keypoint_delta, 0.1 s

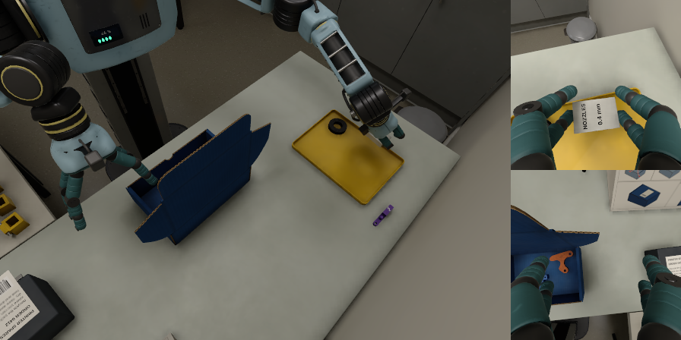R -215 505 241, 23 91 -34, -74 -5 -67, 112, tips 19 -66 131, 19 66 131, -19 66 131, -19 -66 131. L 382 658 527, 51 80 31, 52 0 -85, 46, tips 19 31 131, 19 -31 131, -19 -35 131, -19 35 131. Base. Camera 739, 5 86 51, 100 -6 0

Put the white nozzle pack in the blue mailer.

R500500500t500500500i500500500m500500500r500500500 L500500500502500496498500504t500500500i500499500m500526494r500476495 B500500500
